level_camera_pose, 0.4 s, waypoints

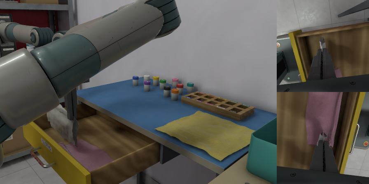R -231 346 799, 0 100 0, -75 0 -66, 2. L -365 346 952, 0 100 -1, 75 0 66, 2. Base. Camera 1155, 0 30 95, 100 -1 0
R442587450500600500425500434002 L409586488500600499575500566002 B500500500

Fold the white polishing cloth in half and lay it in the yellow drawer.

R442587449500600500425500434004 L408587488500600500575500566000
